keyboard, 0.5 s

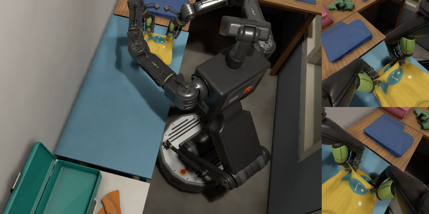R 133 1365 1140, -33 84 -42, -2 44 90, 2, tips 15 35 126, 21 51 126, 5 52 126, -12 48 122, -28 49 109. L 37 1364 1161, 10 85 -52, -43 -43 -79, 1, tips 17 -37 125, 21 -54 127, 5 -53 126, -13 -48 122, -28 -49 109. Base. Camera 2234, 6 89 46, 100 -7 0

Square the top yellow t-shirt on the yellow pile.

R> d1 w4 e2 x2 L> d1 w5 e1 x1
